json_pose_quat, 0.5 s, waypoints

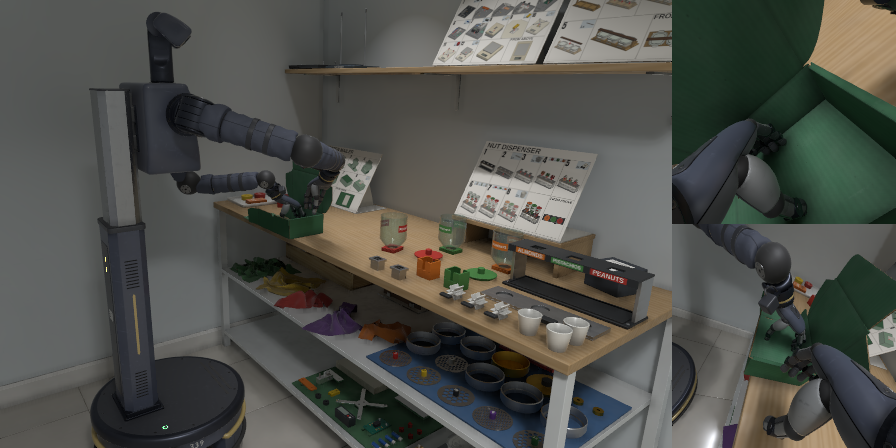R 517 -136 911, -16 6 -98, 26 97 2, 64, tips 15 7 124, 21 86 125, 4 87 125, -12 87 122, -28 89 109. L 553 57 797, 1 0 -100, -100 4 -1, 76, tips 14 0 124, 21 -92 126, 4 -90 125, -12 -92 122, -27 -94 108. Base. Camera -497 -1687 1354, 57 78 -26, 81 -58 2
{"right": {"position": [0.517, -0.136, 0.911], "rotation": [0.085, -0.130, -0.988, -0.019], "gripper": 0.064, "thumb": [0.015, 0.007, 0.124], "index": [0.021, 0.086, 0.125], "middle": [0.004, 0.087, 0.125], "ring": [-0.012, 0.087, 0.122], "little": [-0.028, 0.089, 0.109]}, "left": {"position": [0.553, 0.057, 0.797], "rotation": [0.003, -0.692, 0.722, -0.006], "gripper": 0.076, "thumb": [0.014, 0.000, 0.124], "index": [0.021, -0.092, 0.126], "middle": [0.004, -0.090, 0.125], "ring": [-0.012, -0.092, 0.122], "little": [-0.027, -0.094, 0.108]}, "base": [0.000, 0.000, 0.000]}

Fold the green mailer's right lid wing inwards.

{"right": {"position": [0.532, -0.169, 0.916], "rotation": [0.185, -0.261, -0.945, -0.065], "thumb": [0.015, 0.008, 0.124], "little": [-0.027, 0.089, 0.109]}, "left": {"position": [0.552, 0.057, 0.783], "rotation": [-0.001, -0.690, 0.724, -0.001], "gripper": 0.061, "thumb": [0.017, -0.009, 0.125], "index": [0.021, -0.091, 0.126], "middle": [0.005, -0.098, 0.127]}}
